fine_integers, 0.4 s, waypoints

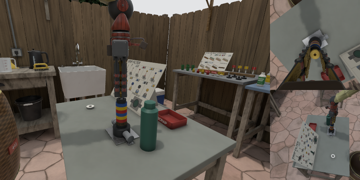R 587 -27 187, 0 0 -100, 27 96 -1, 27. Base. Camera 481 -540 338, 29 92 -27, 96 -29 2
58664,-2747,18745,-4290,-31078,78,2656,0,0,0

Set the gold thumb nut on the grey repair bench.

58059,-3439,20998,-6521,-30738,18,3,-2,0,1
